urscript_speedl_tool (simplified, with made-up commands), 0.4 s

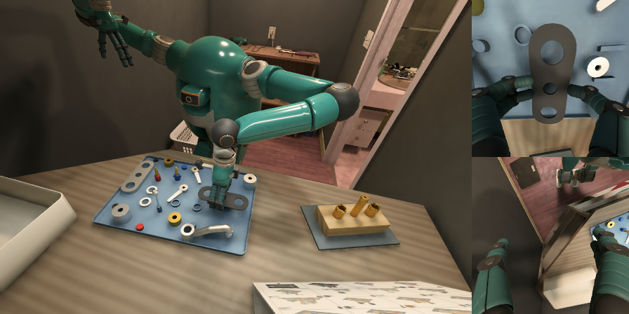R -432 235 837, 0 100 -1, 83 0 -55, 126, tips 0 -75 146, 12 74 147, -12 74 147. L -7 512 430, 0 100 -1, 29 1 96, 48, tips 0 33 131, 12 -32 133, -12 -32 133. Base. Camera 545, 4 63 78, 100 -7 0

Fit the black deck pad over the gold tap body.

right: speedl(in_tool([0.000, 0.000, 0.000, 0.00, 0.00, 0.00]), a=5)
right: rq_move(0)
right: set_thumb([0.000, 0.000, 0.000])
right: set_index([0.000, 0.000, 0.000])
right: set_middle([0.000, 0.000, 0.000])
left: speedl(in_tool([0.000, -0.001, -0.010, 0.00, 0.00, 0.00]), a=5)
left: rq_move(164)
left: set_thumb([0.000, 0.003, 0.001])
left: set_index([0.000, 0.000, 0.000])
left: set_middle([0.000, 0.000, 0.000])
set_base([0.000, 0.000, 0.000])
